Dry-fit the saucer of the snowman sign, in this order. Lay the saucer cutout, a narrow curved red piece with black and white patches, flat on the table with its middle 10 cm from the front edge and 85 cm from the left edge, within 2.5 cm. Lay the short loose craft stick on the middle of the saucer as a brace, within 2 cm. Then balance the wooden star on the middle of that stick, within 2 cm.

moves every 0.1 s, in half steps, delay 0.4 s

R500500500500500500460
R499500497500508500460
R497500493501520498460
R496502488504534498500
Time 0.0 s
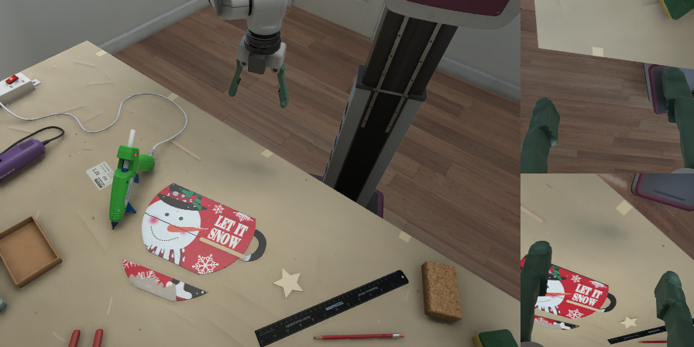C552 R503624396500600500597500474100e478573449 L658624284500600500403500526100e671577342

R496506485507546497460
R496508481508554496460
R497510476509558494460
R499514473507558493460
R501516467507556493460
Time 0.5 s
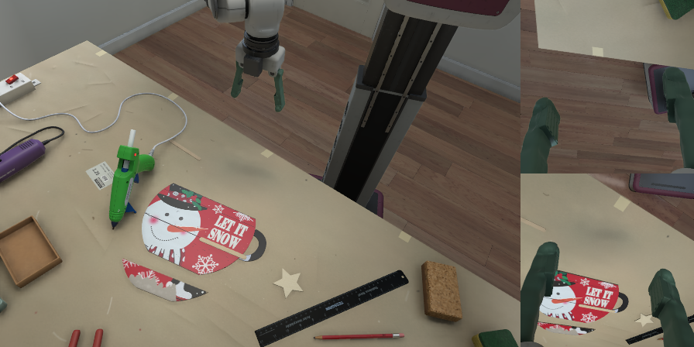C552 R502624394501600502590500456084e478575448 L658624284500600500403500526100e671577342

R505518462507556490461
R507522454506556487500
R513524443505556486500
R519524430503554485500
R526520416503550485500
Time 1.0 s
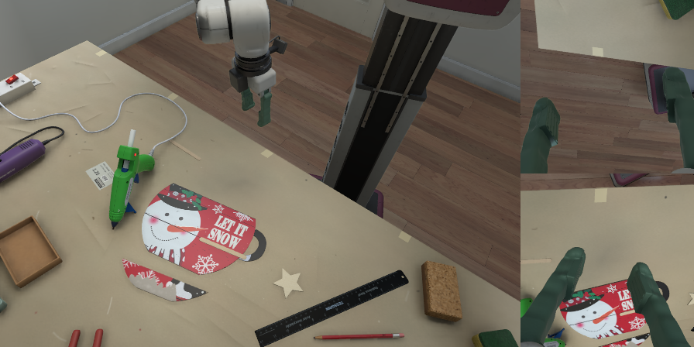C552 R502628386511599507553500415039e482586439 L658624284500600500403500526100e671577342

R533514403500544486500
R537508397499536487500
R537504397498528489500
R539502398495522489500
R538502400495520489500
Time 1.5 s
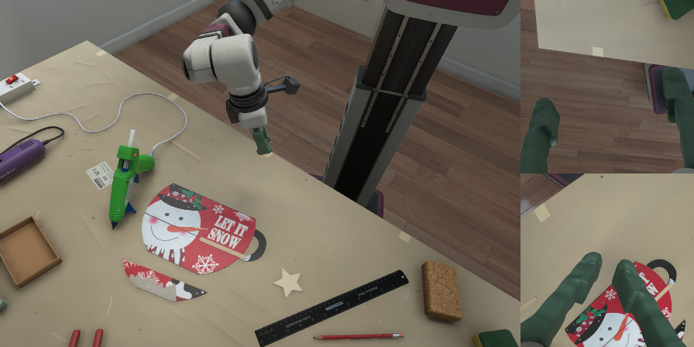C552 R507634367528596502504501400014e490596425 L658624284500600500403500526100e671577342

R536502399497522491500
R536502396496524492500
R533502396493530493500
R532506398491536492500
R524506412493534493500
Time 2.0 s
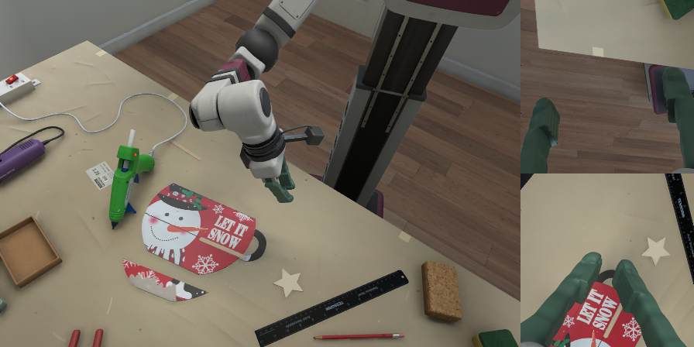C552 R518636338539592493479501402014e501599402 L658624284500600500403500526100e671577342

R515504433495530494500
R506504460493522495500
R500502486
R497498498
hold
